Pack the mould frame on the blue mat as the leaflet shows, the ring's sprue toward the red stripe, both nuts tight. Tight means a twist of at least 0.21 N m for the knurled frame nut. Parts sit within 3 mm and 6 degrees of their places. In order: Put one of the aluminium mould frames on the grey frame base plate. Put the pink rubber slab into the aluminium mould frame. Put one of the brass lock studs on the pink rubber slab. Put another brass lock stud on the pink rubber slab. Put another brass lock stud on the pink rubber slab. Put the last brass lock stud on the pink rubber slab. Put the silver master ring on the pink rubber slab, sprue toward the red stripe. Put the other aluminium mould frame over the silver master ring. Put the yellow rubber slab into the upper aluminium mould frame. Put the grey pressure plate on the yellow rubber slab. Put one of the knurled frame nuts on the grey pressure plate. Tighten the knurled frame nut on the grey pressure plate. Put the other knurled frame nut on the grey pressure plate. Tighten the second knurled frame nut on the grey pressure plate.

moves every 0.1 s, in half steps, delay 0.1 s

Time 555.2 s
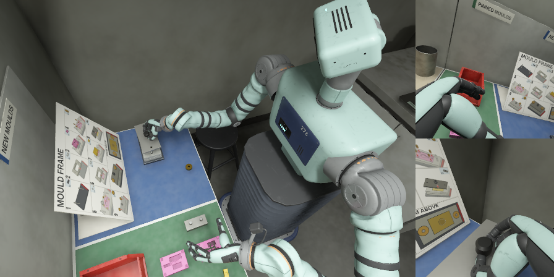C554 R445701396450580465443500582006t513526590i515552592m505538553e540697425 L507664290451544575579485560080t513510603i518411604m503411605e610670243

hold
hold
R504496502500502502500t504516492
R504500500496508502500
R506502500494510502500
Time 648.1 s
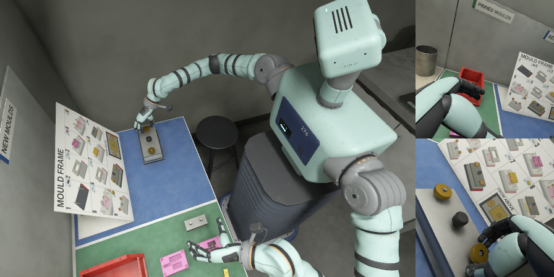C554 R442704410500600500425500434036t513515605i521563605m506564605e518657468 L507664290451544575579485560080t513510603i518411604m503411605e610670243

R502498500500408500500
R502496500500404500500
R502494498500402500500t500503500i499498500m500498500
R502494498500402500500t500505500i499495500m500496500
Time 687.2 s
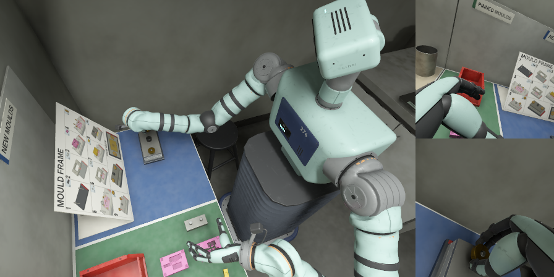C554 R441705410499600500503500600021t512522604i520554605m505558605e512679401 L507664289451544575579485560080t513510603i518411604m503411605e610670243

R502496502500500500500
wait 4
R506496498500494498500t503506499i499498500m500496499
R508496499500486498500t500501500i500499500m500499500
R508498499500476498500t500499500i500500499m500501500
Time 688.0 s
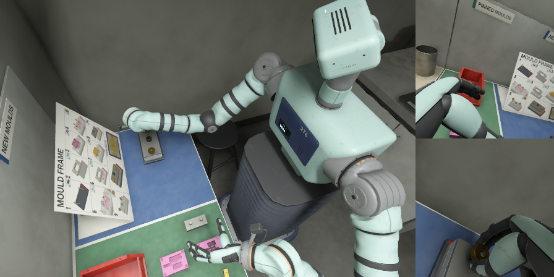C554 R441705410500600500501500600021t512522604i520554606m505558605e513679402 L507664289451544575579485560080t513510603i518411604m503411605e610670243

R506498500500464500500t499498500i500501500m500501500
R504498500500450500500t499497500i499502500m500502500
R504498500500440500500t499497500i499502500m500503500e517522575
R504498502498446500500t500495500i499506500m500504500
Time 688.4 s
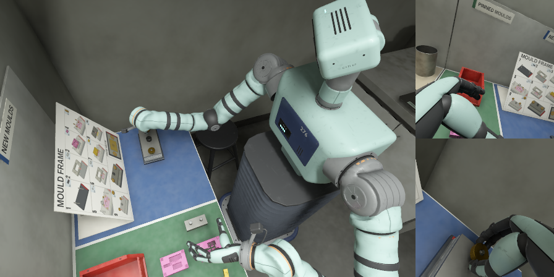C554 R442705410500600500474500597025t512520605i520557606m505560606e516684409 L507664289451544575579485560080t513510603i518411604m503411605e610670243

R502498502498456498500t501497500i500506499m500502500
R500498500500476500500
R502498500500492500500i500501500
hold
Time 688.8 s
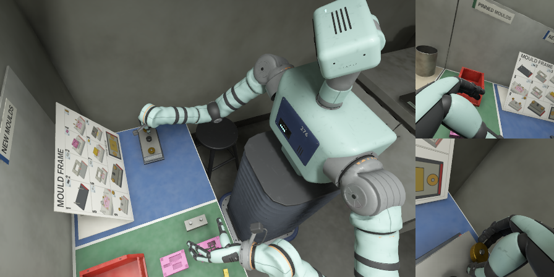C554 R442705410500600501445500583033t512517605i520563605m505563606e518686421 L507664290451544575579485560080t513510603i518411604m503411605e610670243

Rt500504500i500498501m500496500
Rt500506500i500495500m500494500
Ri500494500m500494500
Rt500505500i500493500m500494500
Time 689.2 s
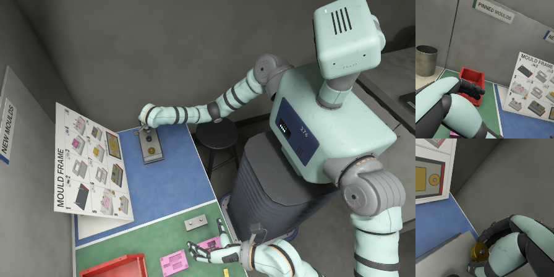C554 R442705410501600500444500583028t513519605i520561606m505560606e519686422 L507664289451544575579485560080t513510603i518411604m503411605e610670243

Rt500502500i500494500m500499499
Rt500505499i500497499m500496498
R502498500t501514496i499493498m500492497
Rt502521493i498490497m500489496
R502496500500502500500i498490497
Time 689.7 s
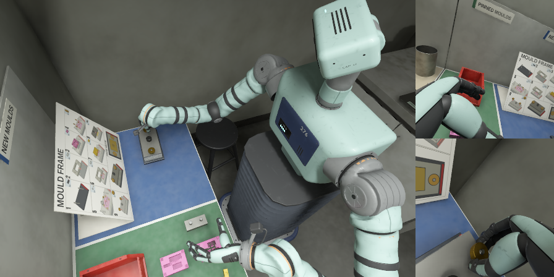C554 R442705410501600500444500583022t512522605i520557606m505557605e519686422 L507664290451544575579485560080t513510603i518411604m503411605e610670243

R502496500500514500500t503521493i499488497m499488496
R500496502500528500500
R500496502498540502500t504523492i498488496
R500496500500546502500t506525491m500488495e483484447
